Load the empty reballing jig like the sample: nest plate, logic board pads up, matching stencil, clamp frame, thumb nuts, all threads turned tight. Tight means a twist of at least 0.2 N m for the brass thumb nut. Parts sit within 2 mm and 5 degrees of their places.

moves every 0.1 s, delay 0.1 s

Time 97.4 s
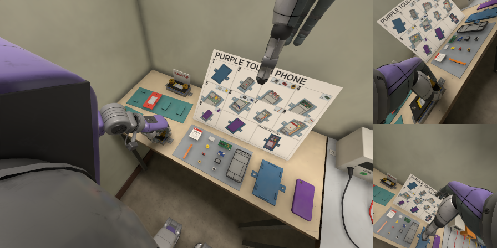C556 R537535310500600500549500587096t515488623i521606624m504606625r487607622e595496263 L478636329501600500418501442015t515475624i516435625m506457574r490460566e397566279 E530556

L505492522i500499500
L504496517i499494501
Li499493501
hold
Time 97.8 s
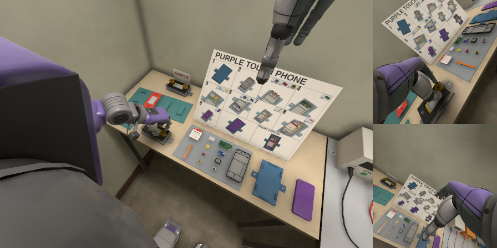C556 R537535310500600500549500587096t515488623i521606624m504606625r487607622e595496263 L479633335501600500419500442014t515476624i516436625m506457574r490460566e398566283 E530556

hold
L495496503504495496500t500502500i500497500
L488492507507490491500t500504500i500495500
L479488511511484486500
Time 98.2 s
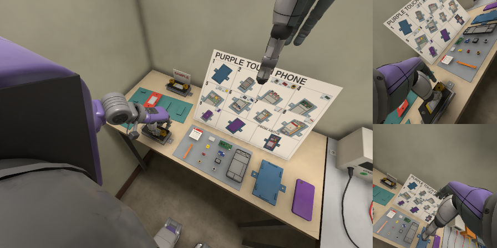C556 R537535310500600500549500587096t515488623i521606624m504606625r487607622e595496263 L479632336503600503420504440017t515476624i515431625m506457574r490460566e397566281 E530556

L472486515516478484500
L467486519518473487500
L464489522517470490500
L462494524513468494500
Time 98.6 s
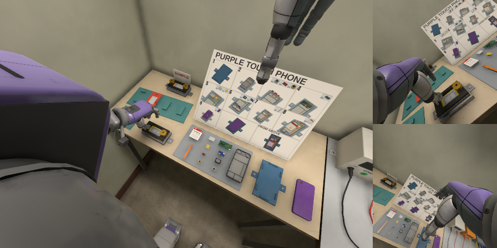C556 R537535310500600500549500587096t515488623i521606624m504606625r487607622e595496263 L466625345519593531451537421023t515479624i515426625m506457574r490460566e403578249 E530556

L461498527508465497500
L460504529500463500500
L463511529492464501500e561538516
L466515529486467499500e534523538
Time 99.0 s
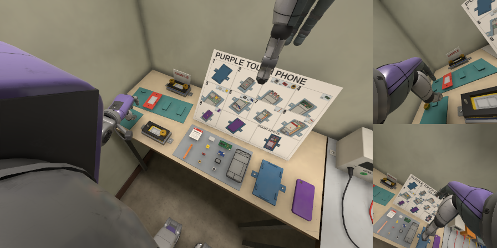C556 R537535310500600500549500587096t515488623i521606624m504606625r487607622e595496263 L450625355504590544491545411023t515479624i515426625m506457574r490460566e425594241 E530556

L466518530482469497500e523515552
L469518527479473495500
L474518523479477493500
L482514517483483493500
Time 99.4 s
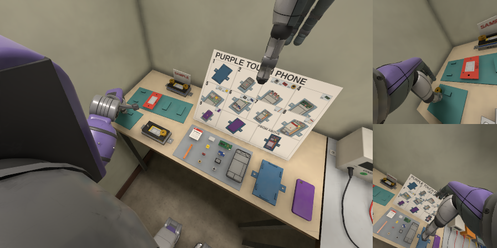C556 R537535310500600500549500587096t515488623i521606624m504606625r487607622e595496263 L434633366494598519535520408023t515479624i515426625m506457574r490460566e436601260 E530556

L489509510489489495500
L494504505494495498500
hold
L501500500500500500500
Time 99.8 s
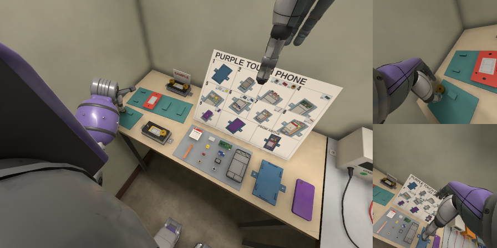C556 R537535310500600500549500587096t515488623i521606624m504606625r487607622e595496263 L428638370500600500552500414023t515479624i515426625m506457574r490460566e438600275 E530556

L501500500
L500501500
L500507501
L501513501
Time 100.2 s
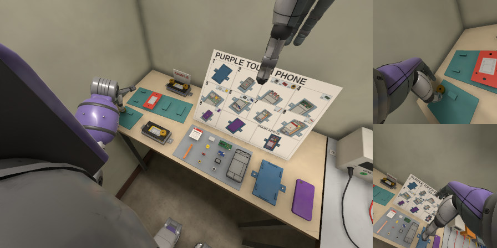C556 R537535310500600500549500587096t515488623i521606624m504606625r487607622e595496263 L428638371500600500552500414023t515479624i515426625m506457574r490460566e439600275 E530556

L501513500
L500511500
L500508500
L500506500
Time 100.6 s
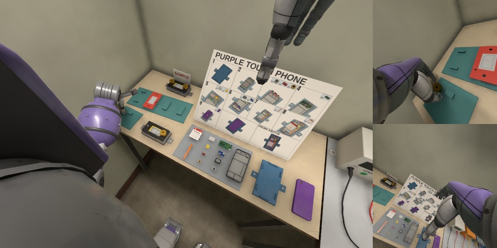C556 R537535310500600500549500587096t515488623i521606624m504606625r487607622e595496263 L428643371500600500552500414023t515479624i515426625m506457574r490460566e439601274 E530556

hold
L500501500
hold
hold
Lt501494500i500504500
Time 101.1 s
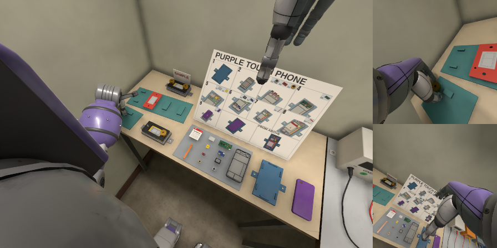C556 R537535310500600500549500587096t515488623i521606624m504606625r487607622e595496263 L429645371500600500552500414023t515479624i515426625m506457574r490460566e440601274 E530556

hold
Lt500494500i500504500
Lt500496500i500505500
Lt500496500
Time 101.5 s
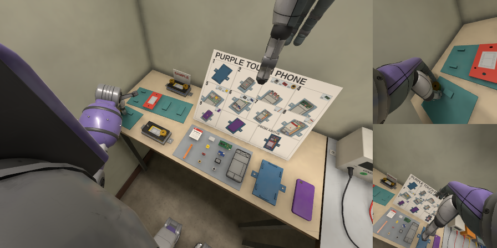C556 R537535310500600500549500587096t515488623i521606624m504606625r487607622e595496263 L429645371500600500552500414014t515473624i515431625m506457574r490460566e440601274 E530556

Lt500496500i500505500
Lt500498499i500502499
Lt500493498i500507498m500500498r500500498
Lt500489497i501511497m500500497r500500497
Lt501488497i502512497m500500497
L500498500t501488497i502512497m500500497r500500497
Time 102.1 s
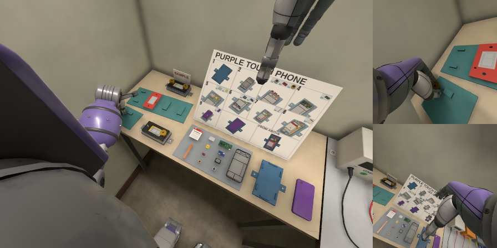C556 R537535310500600500549500587096t515488623i521606624m504606625r487607622e595496263 L429645371500600500552500414010t515471624i515434625m506457571r490460563e440601274 E530556

L500494500t501487497m500500497r500500497
L500489500i501512497m500500497
L500485500m500500497r500500497
L500483500t502487496i502513496m500500497
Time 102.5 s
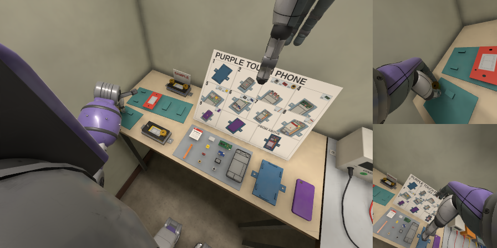C556 R537535310500600500549500587096t515488623i521606624m504606625r487607622e595496263 L429641371500600500552500414010t515470624i515434625m506457568r490460561e439601274 E530556

L500484500i502514496m500500497r500499497
L500489500t502486496m500500497
L500495500t501486496m500499498r500499498
Li502514496m500499498r500499498
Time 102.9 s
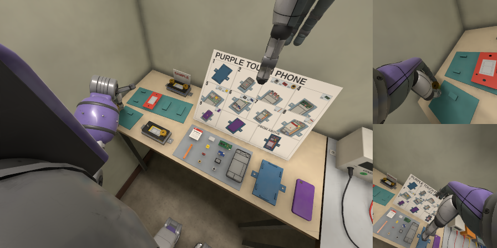C556 R537535310500600500549500587096t515488623i521606624m504606625r487607622e595496263 L429636371500600500552500414010t515470624i516434625m506457564r490459557e439600275 E530556

Lt501485496i502515496m500499499
hold
L504497497500498500500t502485495r500499500
L510491493500495500500t502484495i502516495
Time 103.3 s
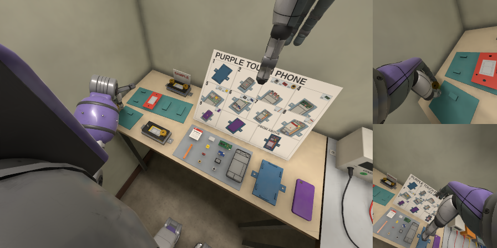C556 R537535310500600500549500587096t515488623i521606624m504606625r487607622e595496263 L429635370500600500553500415010t515470624i516434625m506455563r490458556e439600275 E530556

L521489485500491500500
L531491477500486500500e517507489
L540495471500483500500e509505488
L545499467499480500500e508503490
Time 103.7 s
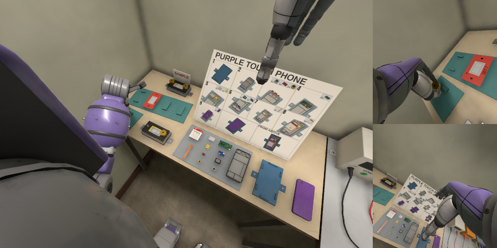C556 R537535310500600500549500587096t515488623i521606624m504606625r487607622e595496263 L442631361500600501568501427010t515470624i516434625m506455563r490457556e445603270 E530556

L545502467499480499500e507502495
L540503470499482500500e510502496
L531506475499486500500e516503496
L523507484500490500500
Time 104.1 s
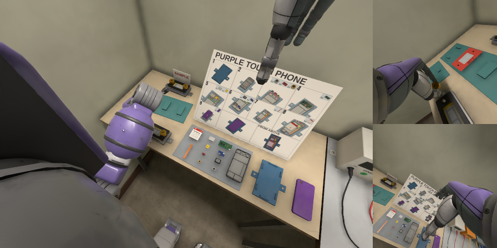C556 R537535310500600500549500587096t515488623i521606624m504606625r487607622e595496263 L459632348500600501585500447010t516470624i516434625m506455563r490457556e450604268 E530556

L513507490499494500500
hold
hold
hold
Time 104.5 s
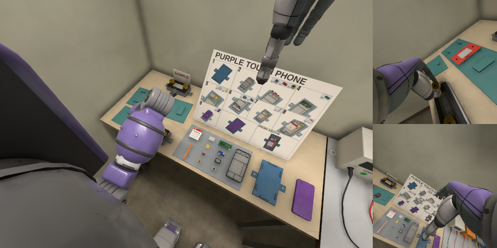C556 R537535310500600500549500587096t515488623i521606624m504606625r487607622e595496263 L463634346500600500588500452010t516470624i516434625m506455563r490457556e454605267 E530556

L500502500
L500503500
L500503500
L500503500
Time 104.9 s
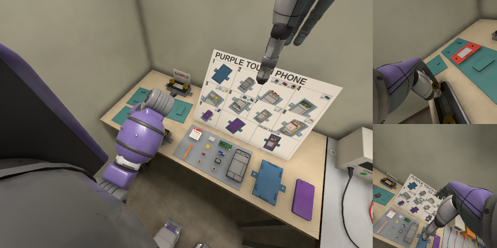C556 R537535310500600500549500587096t515488623i521606624m504606625r487607622e595496263 L463635346500600500588500452010t516470624i516434625m506455563r490457556e454605267 E530556

L500504500
L500504500
L500504500
L500503500
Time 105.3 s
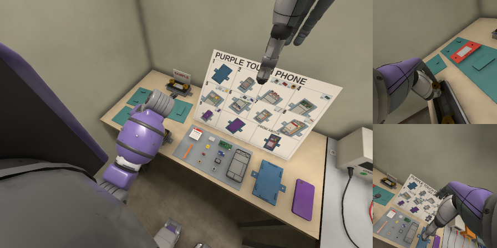C556 R537535310500600500549500587096t515488623i521606624m504606625r487607622e595496263 L463636346500600500588500452010t515470624i516435625m506455563r490457556e454605266 E530556

L499502500
hold
hold
L498501500500525500500e464495492
L497501499500549500500
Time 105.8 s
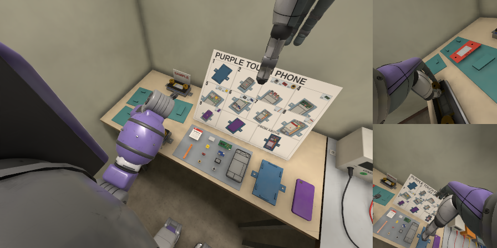C556 R537535310500600500549500587096t515488623i521606624m504606625r487607622e595496263 L463637346500600500585500448010t515470624i516435625m506455563r490457556e447604265 E530556

L497501498500557499500t501485495i502513496e425478485
L498501499500559499500
L499501500500560500500t497485495
L499501500500556500500
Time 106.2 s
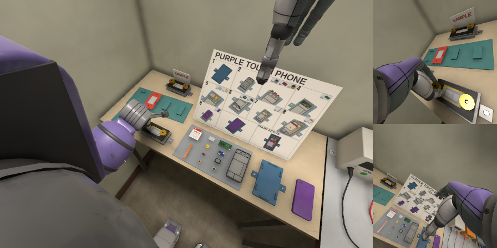C556 R537535310500600500549500587096t515488623i521606624m504606625r487607622e595496263 L462637345500600500527500404010t519471624i516436625m506455563r490457556e424596261 E530556

L498500500500533499500
L498500500500512499500
hold
hold
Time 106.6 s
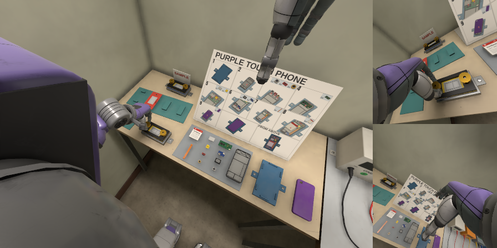C556 R537535310500600500549500587096t515488623i521606624m504606625r487607622e595496263 L462637345500600499475500403010t517471624i516435625m506455563r490457556e406582265 E530556

Lt498488497i501510497
Lt499496499i500503499
Lt500501500i500499500
Lt500501500i500499500
Lt500502500i500499500
Li500499500
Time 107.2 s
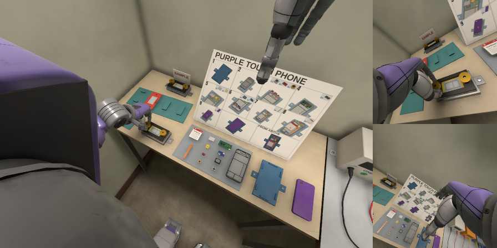C556 R537535310500600500549500587096t515488623i521606624m504606625r487607622e595496263 L462637345501600499475500403013t518473624i516433625m506455563r490457556e406582265 E530556

hold
hold
L501500500
L507500499
L512500499501500500500i500501500
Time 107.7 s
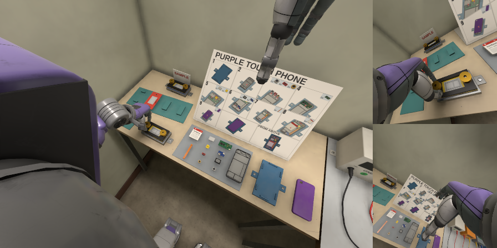C556 R537535310500600500549500587096t515488623i521606624m504606625r487607622e595496263 L462637345500600499475500403015t518474624i516432625m506455563r490457556e407583265 E530556

L512500506t499501500i500501500m500501503r500501502
L508500513t498502500i499499500m500500506r500502506e506502516
L499500512m500501507r500503507e499497512
L491499506m500500503r500501505e494494503
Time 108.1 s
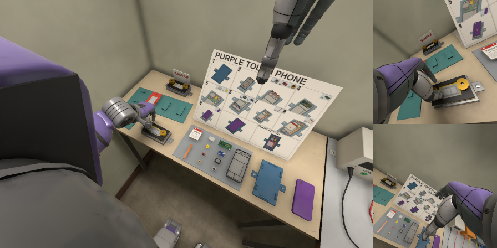C556 R537535310500600500549500587096t515488623i521606624m504606625r487607622e595496263 L466637348500600500475500403019t518478625i515432625m506456567r490459560e409584270 E530556

L486500503t496496499m500500502e492493499
L484500505t493495499m500500502r500500501e492492499
L484500507t489494499e493492501
L483500506t488489499e493492500
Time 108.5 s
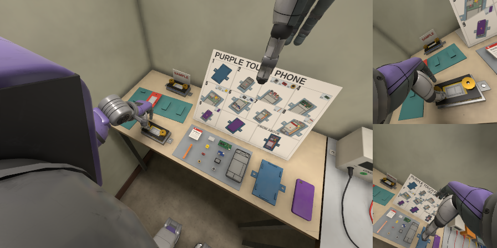C556 R537535310500600500549500587096t515488623i521606624m504606625r487607622e595496263 L463637349501600500475500403024t524483625i515431625m506457570r490459563e406582269 E530556

L485500490t489485498
L490501472t496489498
L500500476t502500500m500500502r500500501
L509499490t504504501r500500502
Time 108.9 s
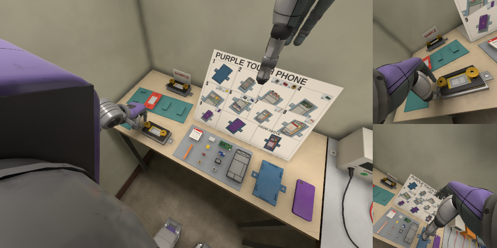C556 R537535310500600500549500587096t515488623i521606624m504606625r487607622e595496263 L457637343500600500475500403012t510471623i515431625m506457571r490460564e403579261 E530556

L513500497t504505501m500500502
L516501496499501500500
L516500493i502508499
L515500494i503511499
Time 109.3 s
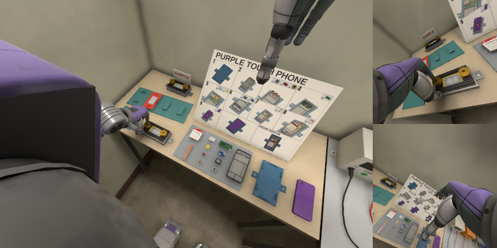C556 R537535310500600500549500587096t515488623i521606624m504606625r487607622e595496262 L462637342500600501475501403021t515476624i513422626m507457573r490460565e406582262 E530556

L513501511i503514499
L509501528i501513498
L501500524i500503499
L492500510i499497500
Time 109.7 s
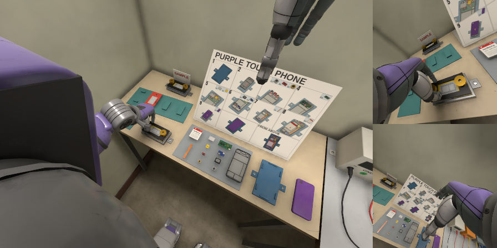C556 R537535310500600500549500587096t515488623i521606624m504606625r487607622e595496263 L466637348500600500475500403018t516480625i516436624m507457574r490460565e409584269 E530556

L486500504t498494499i499495501
L485500505t494492499
L484500508t491490499
L485500506t490486498
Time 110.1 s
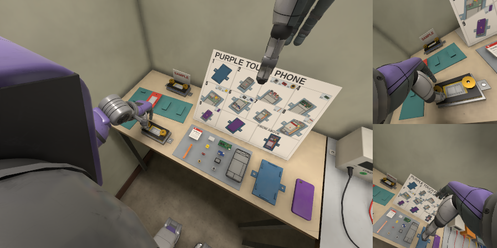C556 R537535310500600500549500587096t515488623i521606624m504606625r487607622e595496263 L462637350500600499475499403026t520485625i515432625m507457574r490460565e406582269 E530556

L487500489t493484498
L490500471t499492499
L499500476t502502500
L509500491t504505501m500500501
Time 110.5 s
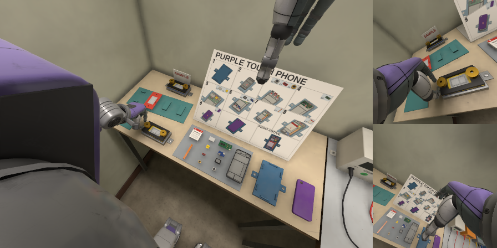C556 R537535310500600500549500587096t515488623i521606624m504606625r487607622e595496262 L457637344500600500475500403012t511471623i515431625m507457574r490460565e403579263 E530556

L514501497
L517500496
L517500493i502507499
L514501494i503511499
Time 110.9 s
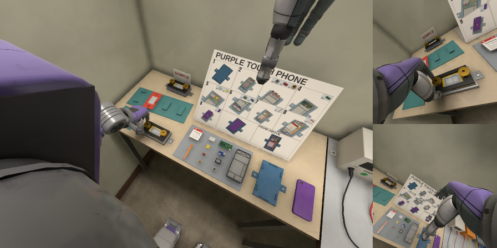C556 R537535310500600500549500587096t515488623i521606624m504606625r487607622e595496262 L461637342500600501475500403020t515475624i513423626m507457574r490460565e406582261 E530556

L512501511i502513499
L510501528i501512498
L501500524i500503499
L492500510i499497500r500500501
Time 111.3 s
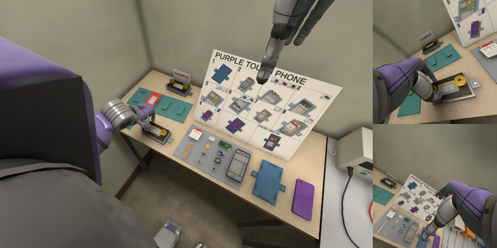C556 R537535310500600500549500587096t515488623i521606624m504606625r487607622e595496263 L466637348500600500475500403017t517478625i516435625m507457574r490460565e410585269 E530556

L486499504t497495499
L484500504t493493499
L484500507t490492499
L486500510t489488498
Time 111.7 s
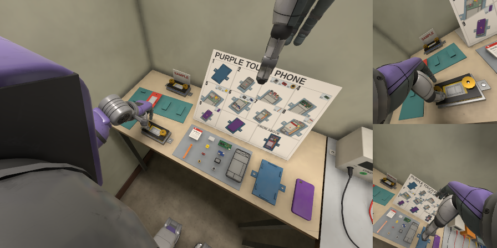C556 R537535310500600500549500587096t515488623i521606624m504606625r487607622e595496263 L462637349500600499475499403025t522484625i515432625m507457575r490460566e407583269 E530556

L492500507t492485497
Lt497489498
Lt502500500
Lt504504501
